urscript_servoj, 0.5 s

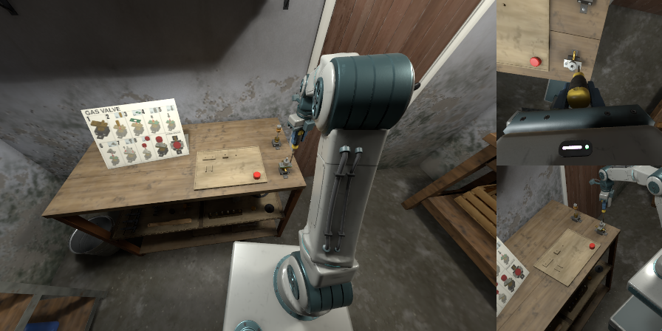R joints -12 21 -18 98 7 62 -34, 552 -18 222, 0 0 -100, 44 -90 0, 32. Torso joints 524. Camera -1 156 691, 64 4 -77, 7 -100 0
servoj([-0.2133, 0.3664, -0.3159, 1.7121, 0.1228, 1.0829, -0.5964])
rq_move(180)
set_torso([0.524])

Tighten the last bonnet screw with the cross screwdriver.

servoj([-0.4203, 0.4058, -0.5759, 1.7182, 0.2398, 1.0905, 0.5639])
rq_move(201)
